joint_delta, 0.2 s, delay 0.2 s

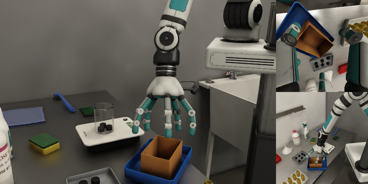R joints -63 33 122 53 16 -63, 237 467 1037, -8 33 -94, 27 92 30, 158, tips 0 -90 147, 72 -23 147, 53 73 147, -50 69 147, -72 -23 147. Torso joints 881. Camera 68 1133 1364, 33 -89 -30, -94 -35 0

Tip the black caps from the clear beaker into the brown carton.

R501499501502500496478t500508500i504498501m491488504r511484504l515505503
